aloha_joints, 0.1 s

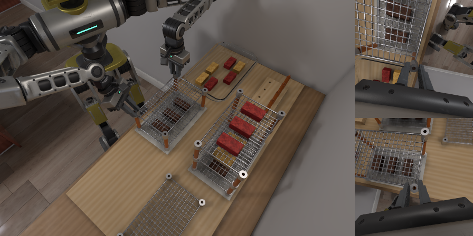R joints 107 25 -110 128 -115 58 72, 376 8 162, 39 33 -86, 65 -76 0, 20. L joints 96 72 -94 138 -88 90 -6, 296 243 159, 0 0 -100, -95 -31 -1, 21. Torso joints 395. Base. Camera 840 -101 828, -44 28 -85, 56 83 -1
[1.675, 1.250, -1.642, 2.412, -1.533, 1.568, -0.098, 0.19, 1.875, 0.443, -1.920, 2.229, -2.014, 1.010, 1.258, 0.18, 0.395, 0.000, 0.000, 0.000]

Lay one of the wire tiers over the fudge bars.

[1.661, 1.252, -1.649, 2.416, -1.556, 1.556, -0.097, 0.00, 1.859, 0.441, -1.929, 2.227, -2.036, 1.007, 1.264, 0.00, 0.395, 0.000, 0.000, 0.000]
